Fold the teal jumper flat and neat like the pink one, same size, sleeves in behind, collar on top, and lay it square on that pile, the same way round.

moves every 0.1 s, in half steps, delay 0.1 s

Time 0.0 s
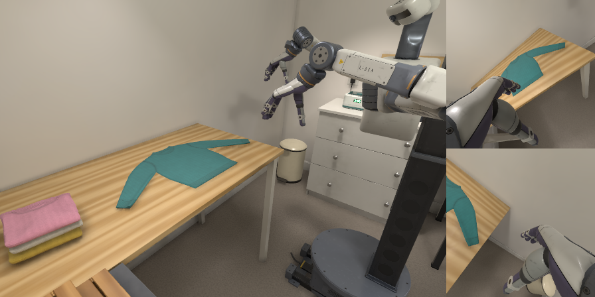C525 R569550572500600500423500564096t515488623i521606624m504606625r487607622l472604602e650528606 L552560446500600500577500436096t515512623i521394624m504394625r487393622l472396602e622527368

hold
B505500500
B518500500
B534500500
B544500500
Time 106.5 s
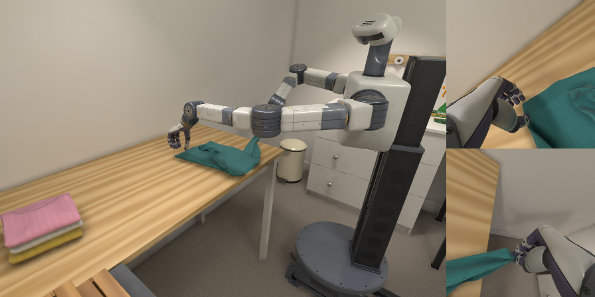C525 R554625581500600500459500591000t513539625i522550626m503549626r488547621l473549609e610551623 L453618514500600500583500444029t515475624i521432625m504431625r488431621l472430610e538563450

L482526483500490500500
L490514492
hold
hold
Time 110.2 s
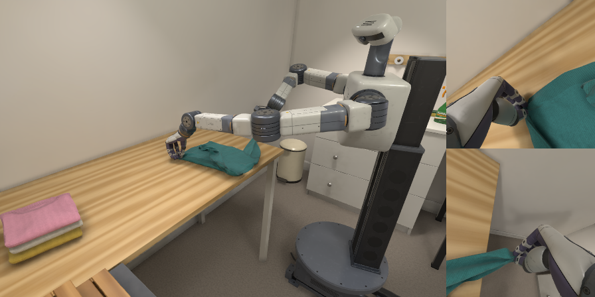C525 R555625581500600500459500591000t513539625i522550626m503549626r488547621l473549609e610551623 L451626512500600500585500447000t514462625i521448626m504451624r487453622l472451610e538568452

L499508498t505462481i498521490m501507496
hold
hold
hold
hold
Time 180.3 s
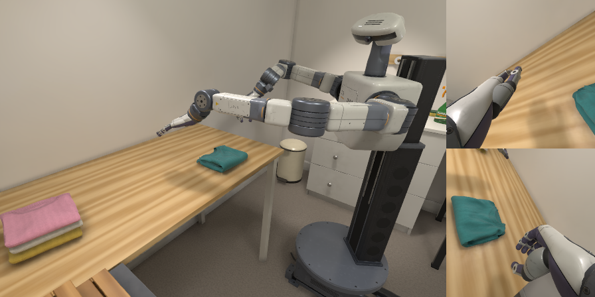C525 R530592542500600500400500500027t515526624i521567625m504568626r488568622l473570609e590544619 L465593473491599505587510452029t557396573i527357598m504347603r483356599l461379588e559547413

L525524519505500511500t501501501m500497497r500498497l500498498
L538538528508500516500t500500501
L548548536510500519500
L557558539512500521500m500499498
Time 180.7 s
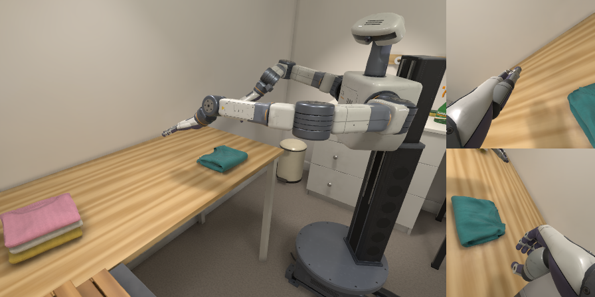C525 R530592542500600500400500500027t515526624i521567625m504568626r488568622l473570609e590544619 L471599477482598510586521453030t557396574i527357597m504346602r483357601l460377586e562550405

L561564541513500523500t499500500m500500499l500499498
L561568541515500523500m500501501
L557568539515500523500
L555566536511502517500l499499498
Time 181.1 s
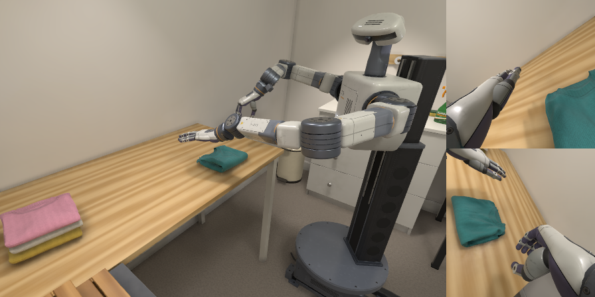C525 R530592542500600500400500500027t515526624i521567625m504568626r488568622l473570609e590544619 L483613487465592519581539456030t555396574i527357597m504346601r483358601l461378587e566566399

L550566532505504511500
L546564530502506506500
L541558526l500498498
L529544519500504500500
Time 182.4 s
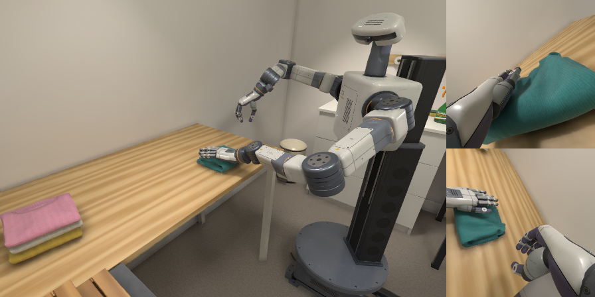C525 R530592542500600500400500500027t515526624i521567625m504568626r488568622l473570609e590544619 L497633496460588524576547454030t556396574i527357597m504347602r483358601l460377586e570584399

L496510498l500499499
L497510499l500501500
L499512498
L500512500l500501501
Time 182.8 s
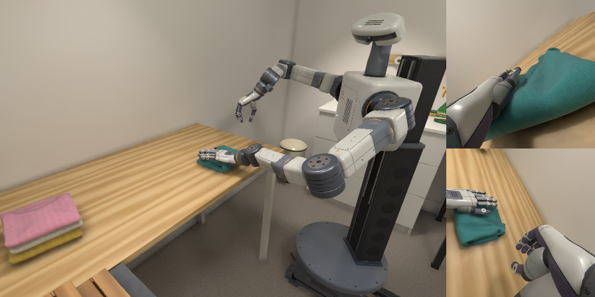C525 R530592542500600500400500500027t515526624i521567625m504568626r488568622l473570609e590544619 L497636495460588524576547454030t556396574i527357597m504347602r483358601l460378585e571586400

L500512500
L500512500
L500510500
L500510500
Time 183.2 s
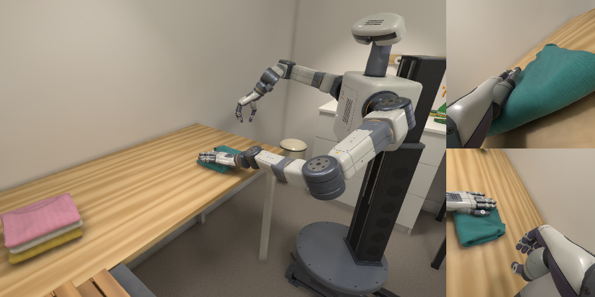C525 R530592542500600500400500500027t515526624i521567625m504568626r488568622l473570609e590544619 L497638495460588524576547454030t556396574i527357597m504347602r483358601l460377585e571587400

L500512500
L500514500
L500512500
L500512500
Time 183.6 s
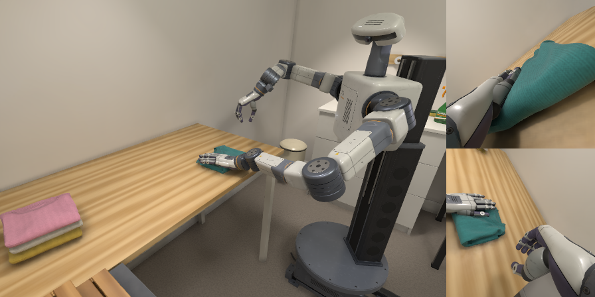C525 R530592542500600500400500500027t515526624i521567625m504568626r488568622l473570609e590544619 L497640496460588524576547454030t556396574i527357597m504347602r483357601l460377585e572589401

L500514500
L500514500r499497496
L500514500t500500501r499496495
L500516500r499496494
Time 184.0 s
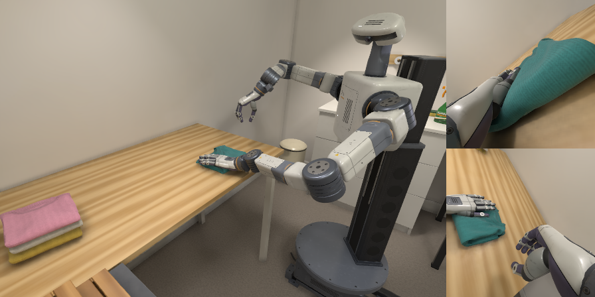C525 R530592542500600500400500500027t515526624i521567625m504568626r488568622l473570609e590544619 L497641496460588524576547454030t556396574i527356597m504347602r482357600l460377585e572590401

L500518500r500496494
Lr500497494
R497502499 Lt501500500r500497494
Lr499497493
Lr499496492
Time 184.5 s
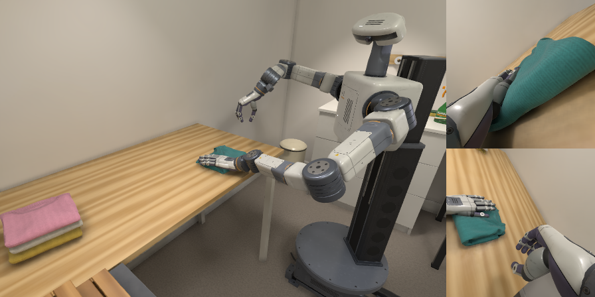C525 R530592542500600500400500500027t515526624i521567625m504568626r488568622l473570609e590544619 L497642496461589524576546454030t557397575i527356597m504347602r482354597l460377585e572590401

Lt501500500r500498495
Lt499499500r500501503
Lr501505508
L499514498t498499500r500503505
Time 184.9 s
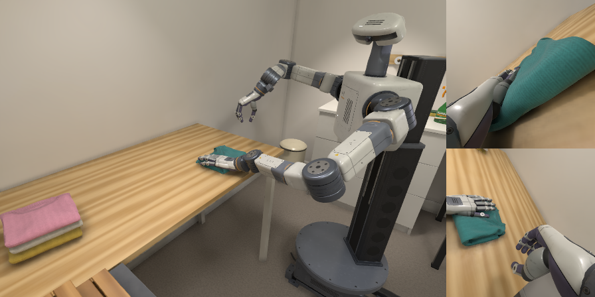C525 R530592542500600500400500500027t515526624i521567625m504568626r488568622l473570609e590544619 L497642496461589524576546454030t556396574i527356597m504347602r482352593l460377585e572590401

Lr500502503
hold
Lt501500500
L499504498r500500499
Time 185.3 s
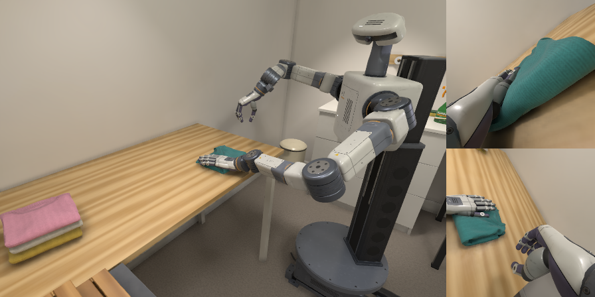C525 R530592542500600500400500500027t515526624i521567625m504568626r488568622l473570609e590544619 L497642496461589524576546454030t556396574i527356597m504347602r482355597l460377585e572590401

L499490498501500502500t501500500r500501500
L500476500
L501462502e496480493
L511458517499498503500t499500500e491480501
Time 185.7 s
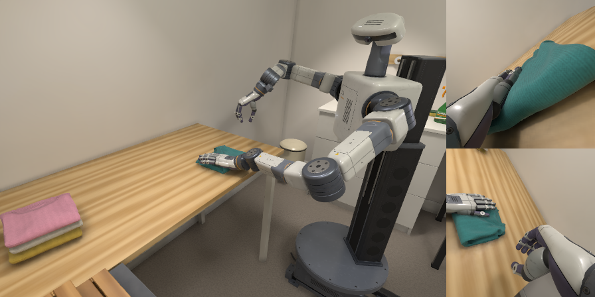C525 R530593542500600500400500500027t515526624i521567625m504568626r488568622l473570609e590544619 L497638496460589524576546454030t557397574i527356597m504347602r482356597l460377585e571587400

L523466538499494503500t498499500e488496518
L531478551501492502500e485510532
L534492554500492500500t499500500e487518538
L534500552500492500500e489522541
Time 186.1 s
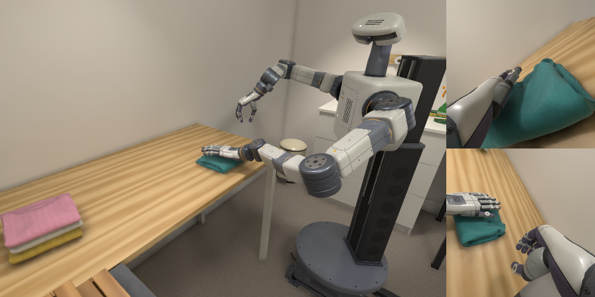C525 R530593542500600500400500500027t515526624i521567625m504568626r488568622l473570609e590544619 L502632504458588523577548458030t556396574i527356597m504347602r482356597l460377585e568588406

L531504547500494500500e492522539
L525510538500496500500e493518533
L520510530500496500500
L512508518t499499500
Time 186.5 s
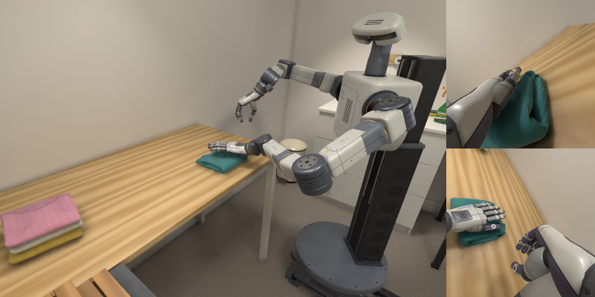C525 R530593542500600500400500500027t515526624i521567625m504568626r488568622l473570609e590543619 L508633513457588521579547461030t556397574i527356597m504347602r482356597l460377585e567592413

hold
hold
hold
L500504500t501501500
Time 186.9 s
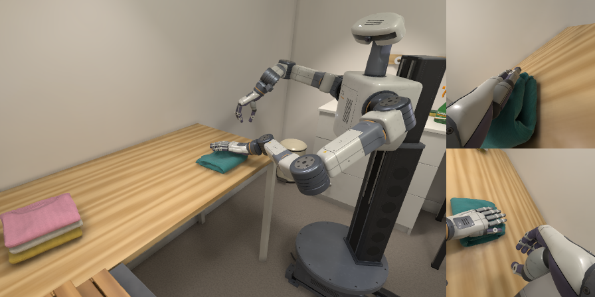C525 R530592542500600500400500500027t515526624i521567625m504568626r488568622l473570609e590543619 L509634515457588521579547462029t556396574i527356597m504347602r482356597l460377585e567593414

L501508502
L504510502t500500501
L504512502
L501512502
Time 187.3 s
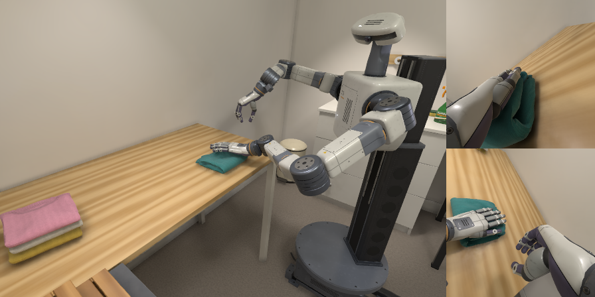C525 R530593542500600500400500500027t515526624i521567625m504568626r488568622l473570609e590543619 L510635515457588521579547462030t556397574i527356597m504347602r482356597l460377585e567594414

L499512503
L500510500
L500512500
L500512500
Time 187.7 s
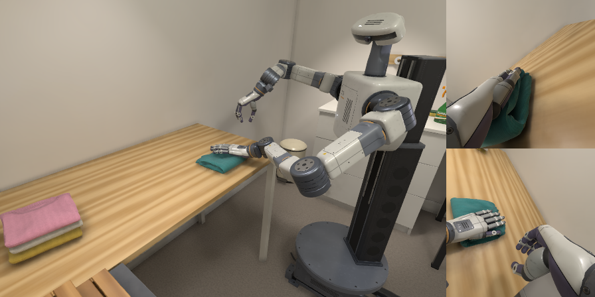C525 R530593542500600500400500500027t515526624i521567625m504568626r488568622l473570609e590543619 L510638515457588521579547461030t555396575i527356597m504347602r482356597l460377585e568596415

L501512502
L500512500
L499512498
L499512498t500500499
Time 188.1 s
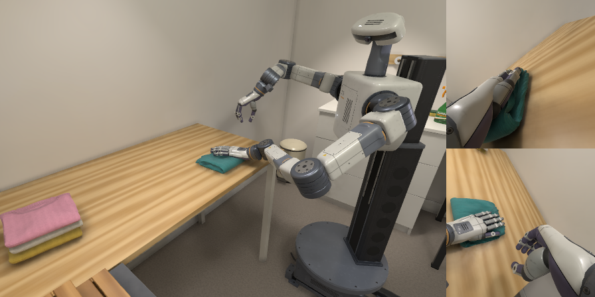C525 R530593542500600500400500500027t515526624i521567625m504568626r488568622l473570609e590543619 L510640515457588521579547461030t555396575i527356597m504347602r482356597l460377585e569597415

L500512500
L500512500
L500514500t501500500
L500512500
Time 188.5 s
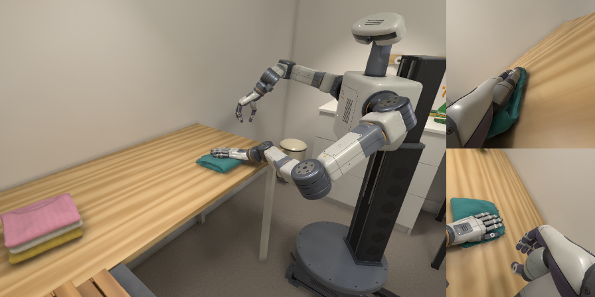C525 R530592542500600500400500500027t515526624i521567625m504568626r488568622l473570609e590543619 L510642515457588521579547462030t555396574i527356597m504347602r482356597l460377585e569598415

L500512500
hold
L499510498
hold
Lt499500501
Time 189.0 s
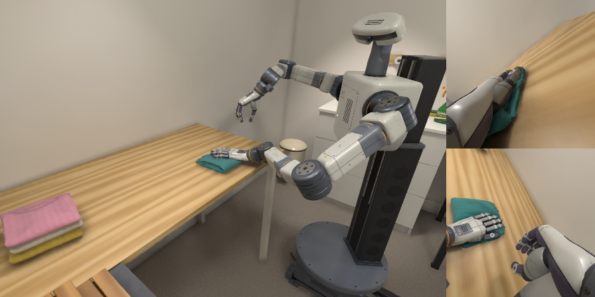C525 R530592542500600500400500500027t515526624i521567625m504568626r488568622l473570609e590544619 L510643515458588521579547462030t556396574i527356597m504347602r482356597l460377585e569598415

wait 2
Lt501501501
L499508498
L499496498e496492498
L498480497t499500501i500501500e492484496
L496464498e491480494
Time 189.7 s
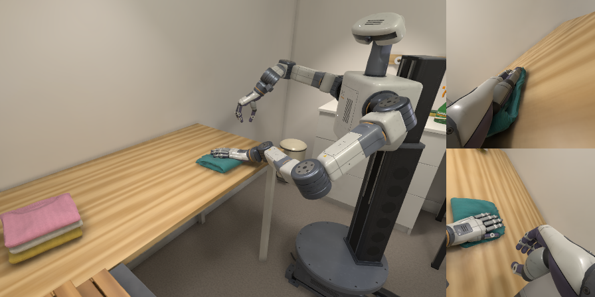C525 R530593542500600500400500500027t515526624i521567625m504568626r488568622l473570609e590544619 L510641515458588521579547461030t557397575i527357597m504347602r482356597l460377585e568597415

L495454496498498501500e489478495
L492458496498488501500t499499499i500499500e490486507
L491470494500474500500e491500523
L487478492500466500500t501500499e492508532
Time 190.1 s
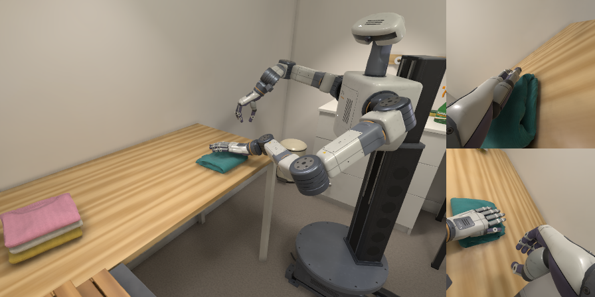C525 R530592542500600500400500500027t515526624i521567625m504568626r488568622l473570609e590543619 L508633514456588516583547469030t556396575i527356597m504347602r482356597l460377585e566594416

L484484487500464500500e494510535
L481490486500464500500t501500500e495510537
L481496486501464502500t499500500e495510539
L481500486498464501500
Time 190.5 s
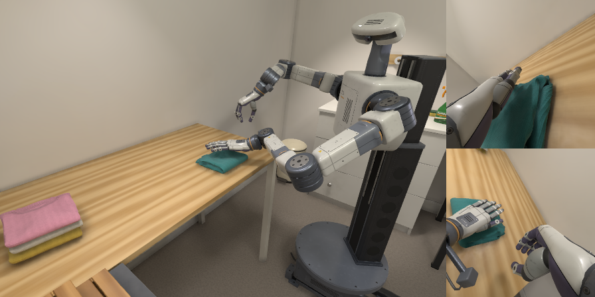C525 R530592542500600500400500500027t515526624i521567625m504568626r488568622l473570609e590543619 L504630510453588504588547493030t557397574i527356597m504347602r482356597l460377585e565596424

L482502488498466501500t500500501
L482504488500468500500t499499500
L482506488500470500500t499499500
L486506490498476501500t501500500
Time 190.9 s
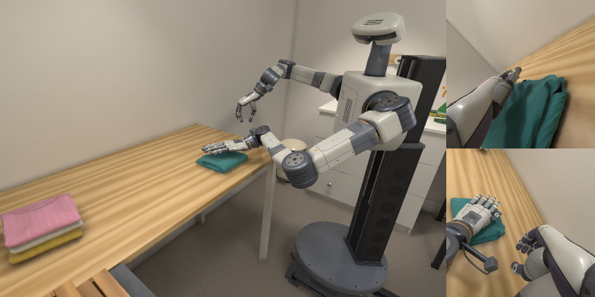C525 R530593542500600500400500500027t515526624i521567625m504568626r488568622l473570609e590543619 L500631507453588493587547514030t556396574i527356597m504347602r482356597l460377585e565599433

L489506495498482501500t499500500
L493504497500488500500
Lt497499500
Lt500500501
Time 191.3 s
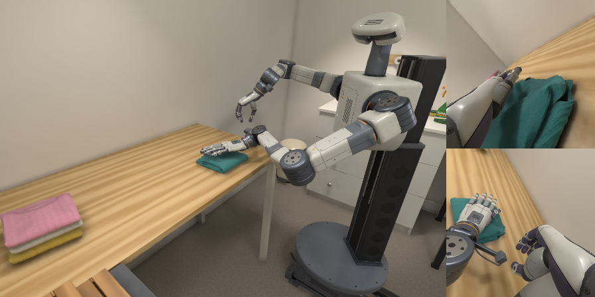C525 R530593542500600500400500500027t515526624i521567625m504568626r488568622l473570609e590543619 L499632506454588488585547522029t555396574i527356597m504347602r482356597l460377585e565600437

Lt499500500
Lt502501500
L499504498t498499500
L499510498t500499500
L500512500
